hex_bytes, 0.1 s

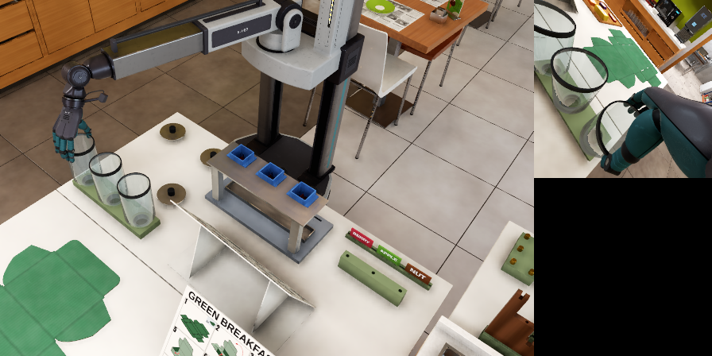R -529 1105 1136, 4 99 11, -32 12 -94, 90, tips 15 -5 122, 21 103 119, 4 98 123, -12 97 120, -28 96 101. Base. Camera 2067, 4 73 68, 100 -6 0

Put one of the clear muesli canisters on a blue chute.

8027F87BA80080080030A800800800800800800800800800800800800800800800800800800
